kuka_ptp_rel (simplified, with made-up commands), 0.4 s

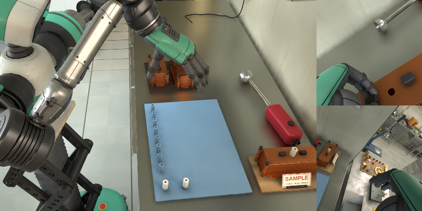R joints 123 34 -73 83 -96 103 -132, 480 -130 578, 0 0 -100, 100 0 0, 96, tips 15 -12 123, 21 106 124, 4 106 125, -13 107 122, -28 104 102. L joints 56 88 -81 62 125 -31 -25, 418 684 100, 6 -9 -99, -95 -31 -3, 8, tips 15 -36 124, 24 -59 125, 7 -59 125, -10 -43 56, -22 -42 51. Torso joints 385. Base. Camera 533 -667 990, -12 72 -68, 98 18 1

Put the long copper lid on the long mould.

R: PTP_REL {A1 0.01, A2 -0.05, A3 -0.01, A4 -0.03, A5 -0.01, A6 0.00, A7 0.01}
L: PTP_REL {A1 -0.50, A2 -0.47, A3 -0.19, A4 -0.61, A5 1.07, A6 0.43, A7 -0.96}
L: GRIP(0.0)
